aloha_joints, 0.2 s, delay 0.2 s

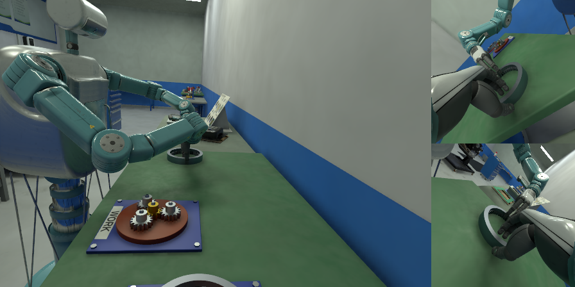R joints 56 23 -48 83 88 -74 -54, 490 -31 909, -2 21 -98, -7 97 21, 31, tips 15 24 124, 24 70 125, 6 70 125. L joints 83 47 -93 94 121 -43 -60, 480 115 910, 2 -21 -98, -7 98 -21, 31, tips 15 -23 124, 24 -70 126, 6 -70 125. Torso joints 305. Base. Camera 493 -936 1231, 12 96 -27, 99 -11 7
[1.442, 0.824, -1.619, 1.645, 2.112, -0.753, -1.049, 0.32, 0.015, -0.023, 0.124, 0.024, -0.070, 0.126, 0.006, -0.070, 0.125, 0.980, 0.393, -0.838, 1.450, 1.534, -1.287, -0.947, 0.32, 0.015, 0.024, 0.124, 0.024, 0.070, 0.125, 0.006, 0.070, 0.125, 0.305, 0.000, 0.000, 0.000]

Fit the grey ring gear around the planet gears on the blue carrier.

[1.448, 0.822, -1.624, 1.648, 2.102, -0.751, -1.039, 0.25, 0.015, -0.027, 0.124, 0.024, -0.064, 0.126, 0.006, -0.066, 0.125, 0.978, 0.394, -0.838, 1.451, 1.532, -1.285, -0.947, 0.27, 0.015, 0.028, 0.124, 0.024, 0.066, 0.125, 0.006, 0.066, 0.125, 0.305, 0.000, 0.000, 0.000]
